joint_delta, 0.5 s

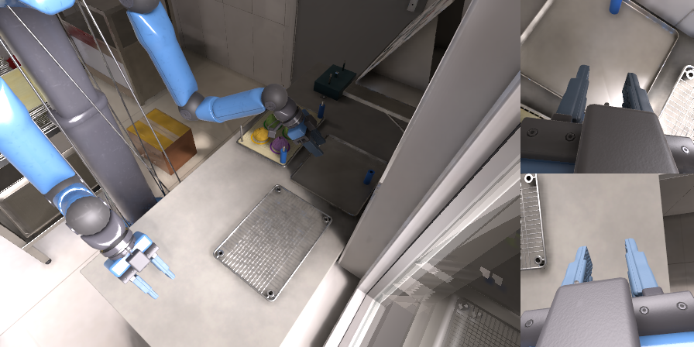R joints 7 -2 131 4 -94 -5, 501 -248 145, 57 1 -82, 0 -100 -1, 42. L joints 12 8 112 -6 -78 7, 595 343 128, 63 23 -74, 34 -94 0, 42. Torso joints 736. Base. Camera 821 -302 848, -35 50 -79, 82 57 -1

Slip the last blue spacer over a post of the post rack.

L515657228501676502500 B500500500
